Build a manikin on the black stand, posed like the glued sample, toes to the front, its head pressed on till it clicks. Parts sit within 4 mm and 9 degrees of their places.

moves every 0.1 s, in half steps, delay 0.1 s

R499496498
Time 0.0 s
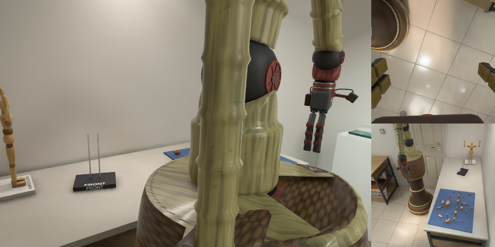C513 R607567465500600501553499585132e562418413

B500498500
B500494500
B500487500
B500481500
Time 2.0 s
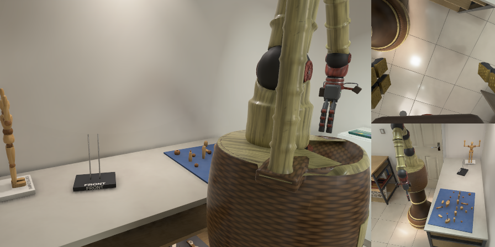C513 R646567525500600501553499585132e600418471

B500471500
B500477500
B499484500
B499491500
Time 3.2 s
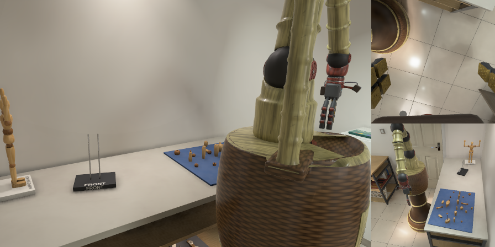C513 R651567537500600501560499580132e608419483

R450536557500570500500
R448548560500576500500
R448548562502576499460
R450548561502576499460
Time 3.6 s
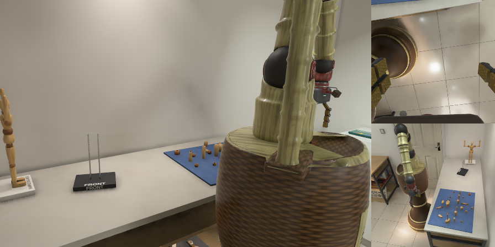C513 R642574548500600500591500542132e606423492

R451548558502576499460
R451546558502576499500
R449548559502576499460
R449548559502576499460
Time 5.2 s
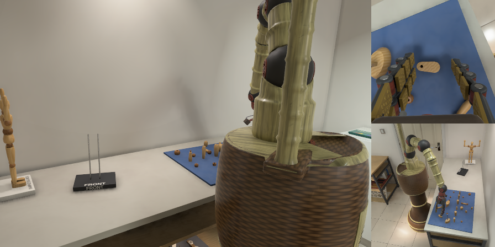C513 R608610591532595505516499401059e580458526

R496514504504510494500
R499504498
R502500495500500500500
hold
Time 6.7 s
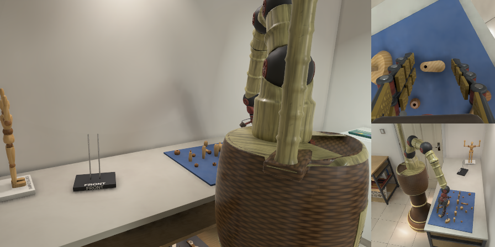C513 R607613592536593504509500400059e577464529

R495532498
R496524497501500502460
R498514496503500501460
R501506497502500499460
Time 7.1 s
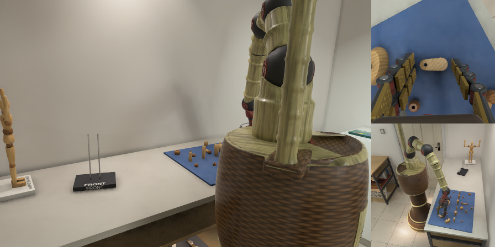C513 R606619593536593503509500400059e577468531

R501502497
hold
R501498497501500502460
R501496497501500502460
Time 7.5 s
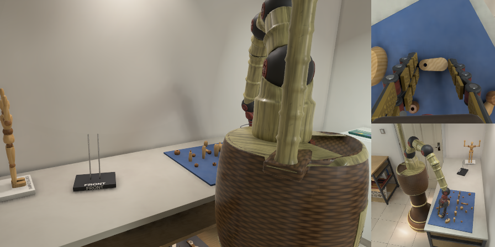C513 R606620593536593504509500400046e576469531

R501496497500500500490
R501496497500500500490
R499496498500500500490
hold
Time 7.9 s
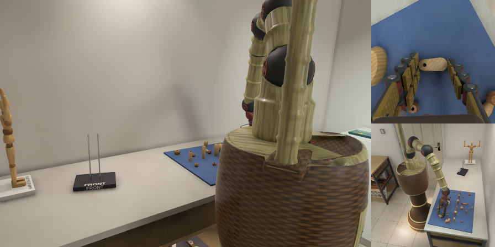C513 R606620593536593504509500400045e577469531

hold
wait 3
R492468493
R480440488
R451424478500498500500
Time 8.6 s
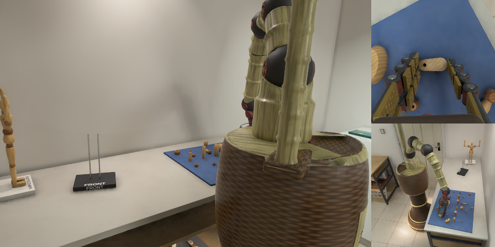C513 R604615592536593504510501400045e575464529

R425432462
R403448455499498498500
R396462454500498500500
R393470453498498501500
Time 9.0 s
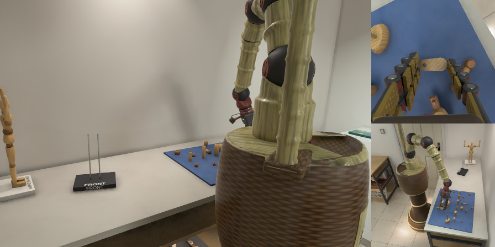C513 R589605585536593505511501401045e568455523

R393472453498498501500
R393472453498498501500
R392472451498498501500
R393472453499496503500
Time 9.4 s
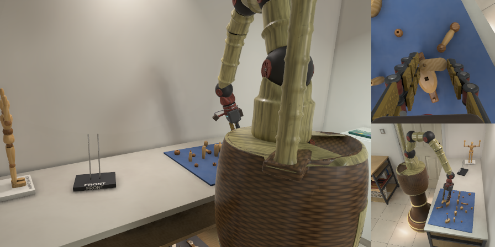C513 R568600576536593505513501401045e556449516

R393472453
R393472453498498501500
R391470452498498501500
R392472451
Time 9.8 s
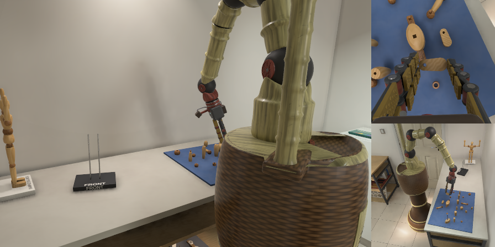C513 R547595567536593506515501401045e544444509

R392472454498498501500
R393472453498498501500
R392472454
R392472451501498502500
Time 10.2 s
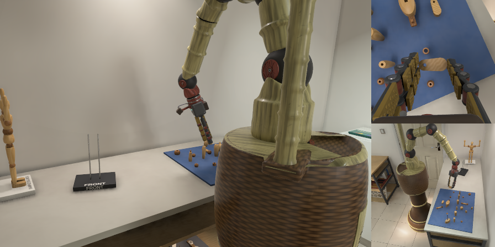C513 R525590558536593506517500401045e533441501

R391472452
R392472454498496501500
R392472454
R392472454498498501500
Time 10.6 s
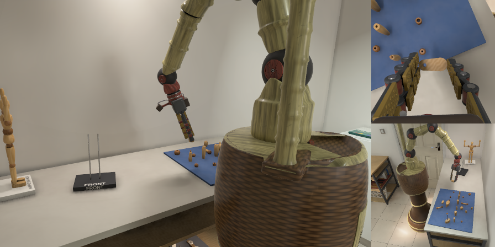C513 R503584549536593507519501402045e523439494

R391472452501498502500
R392472454
R393472453498498501500
R392472454498496501500
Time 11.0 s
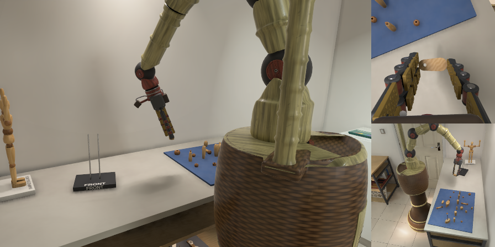C513 R482579539536593508520501402045e514439487

R392472454
R394472455
R394472455498498501500
R394472455
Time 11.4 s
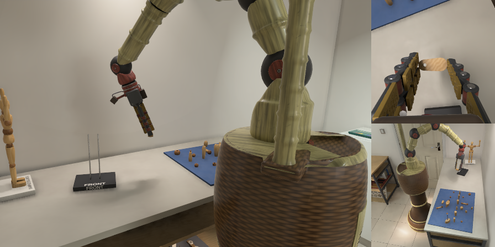C513 R460574530536593509522501402045e504441481

R394472455501496502500
R394472455
R394472455
R395472457498498501500
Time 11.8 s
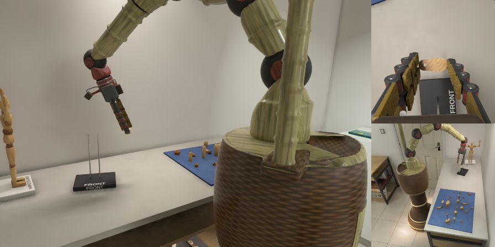C513 R435568519535593510524501403045e492447475

R398472458498496501500
R398474458
R402476458
R420484466501498502500
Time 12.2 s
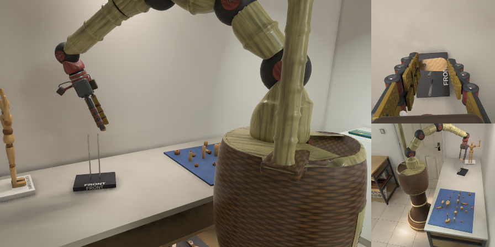C513 R417564511535593510526500403045e483453472

R445494476
R471504488
R491506496
R500504500498500501500
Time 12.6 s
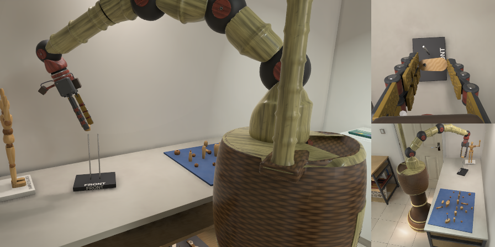C513 R406564507535593510527501404045e476460469

hold
hold
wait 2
R505496502
R508496503
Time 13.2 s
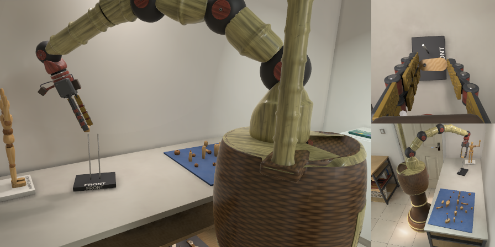C513 R406564507535593510527500404045e476462469

hold
R505496502
hold
hold
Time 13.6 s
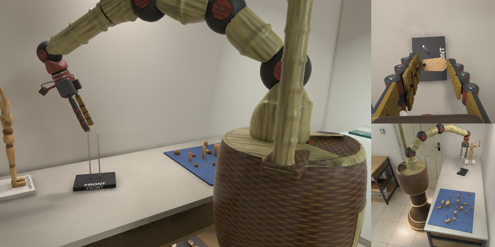C513 R406564507535593510527500404045e476461469

R502506504
R501514506499500503500
R503518505
R504512503
R504508500
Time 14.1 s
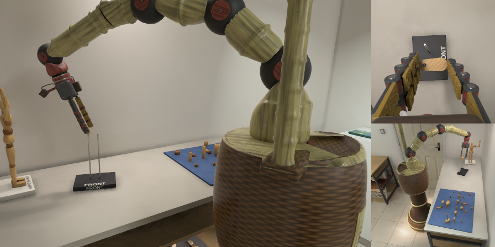C513 R406567508534593509527500404045e476463470

R504504500
R504502500
R503502501
R503504501
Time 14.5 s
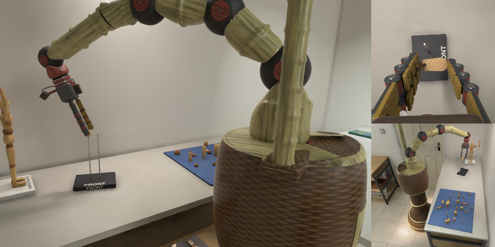C513 R406569508534594509527500404045e475464470

R503506501
hold
hold
hold
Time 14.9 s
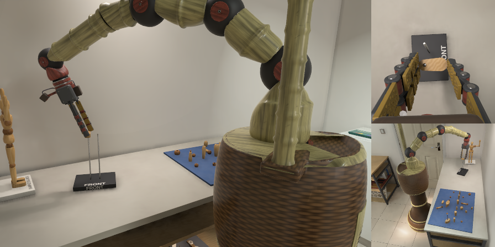C513 R406571508534594509527500404045e475465470

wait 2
R504524500
R504556500
R503590501
R501600502
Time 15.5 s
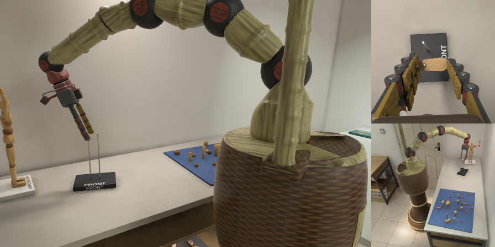C513 R406575508534594509527500404045e474468471

R503604501
R503604501
R503606501
R503602501
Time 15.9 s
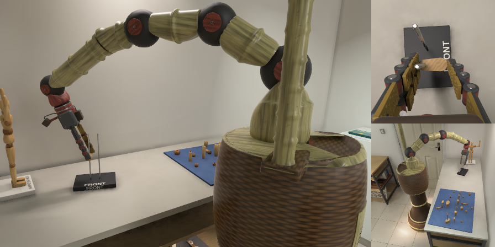C513 R406599508536593509526500403045e469486472

R503584501
R503560501501498502514
R502534499
R503518501
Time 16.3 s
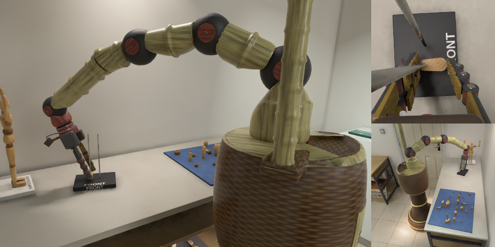C513 R406615508535593509527499404045e467496473

R503504501501500502500
hold
hold
hold
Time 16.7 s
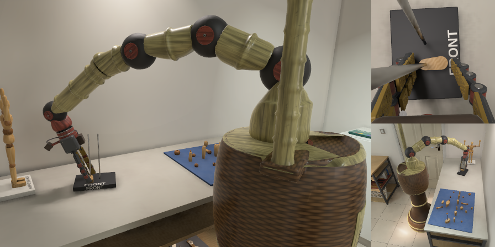C513 R405617508534594510527500404059e467496473

hold
R502468499
R502436499
R500400500
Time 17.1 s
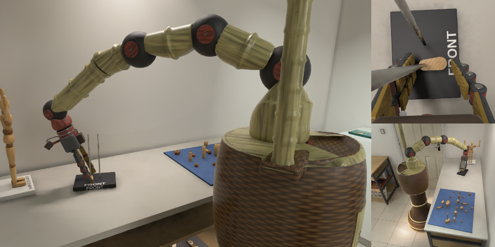C513 R405612508534594510527500404059e468492472

R507388501
R513382503498498501500
R523384506497494504500
R540390513496488506500
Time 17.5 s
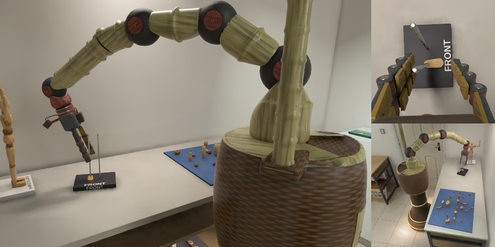C513 R406593508533594510528500404059e471479472

R559400519496482511500
R580422525494478514500
R592444527492474515500
R601470532490470516500
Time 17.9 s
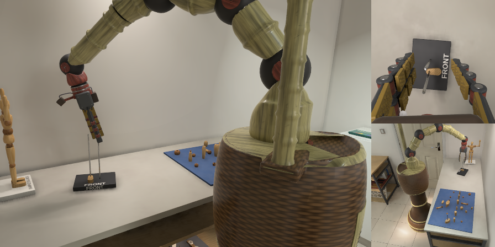C513 R418576512523597511540501408059e484454471

R604488533488468517500
R606502532487468518500
R606508532487468518500
R607512531488468515500
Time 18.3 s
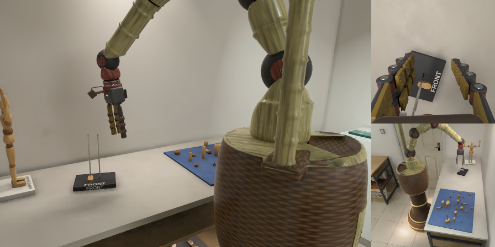C513 R439574519508599507560501420059e502439474

R610512532488468513500
R610512532490466507500
R613514532495466503500
R611514533498466501500
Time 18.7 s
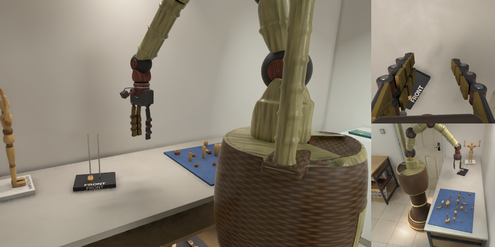C513 R460577526499600500577501436059e516432479

R611514533499466498500
R611512533499466498500
R612514531501466497500
R610514532502466499500
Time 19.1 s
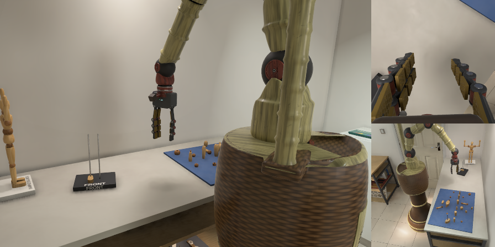C513 R482581533499600499589501455059e526430484

R610514532502466499500
R611514533499466498500
R611514533501466497500
R608514533504466498500
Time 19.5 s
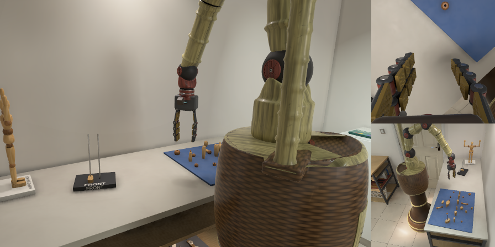C513 R504584540499600499597501477059e536429488

R608514533506466499500
R610514532513466498500
R608514533517466498500
R606514532521468498500
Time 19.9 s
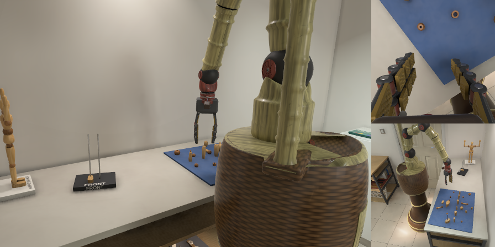C513 R526588547498600505600502501059e546430492

R603514531522468500500
R596514530523470502500
R587516525521472503500
R580522525519476502500
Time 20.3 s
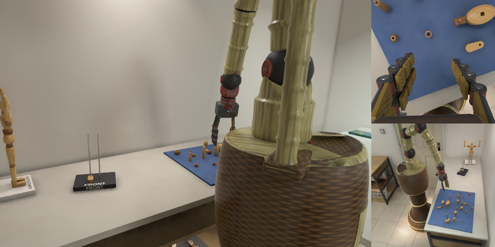C513 R548592554493598519597502524059e560431493

R575528525517478503500
R572534522518478504500
R565548518516478505500
R558566518513482504500
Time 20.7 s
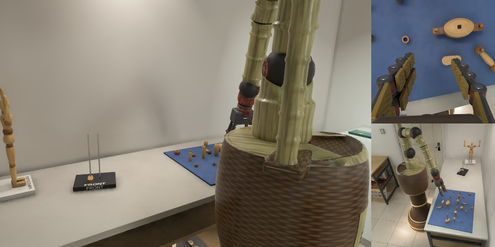C513 R561598559488595528593501538059e568441485

R543574514511486504500e526580511
R525564510507492501500e519550533
R511546504
R502526499e503520514
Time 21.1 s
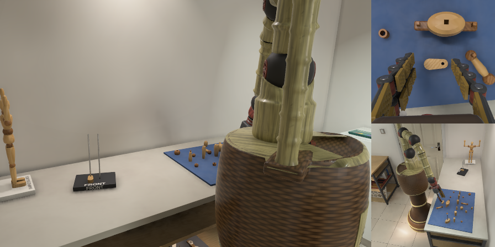C513 R569612562483594531589501545059e574457485

R499510494e502508508
R498500496503500501500e501504506
Re498504505
hold
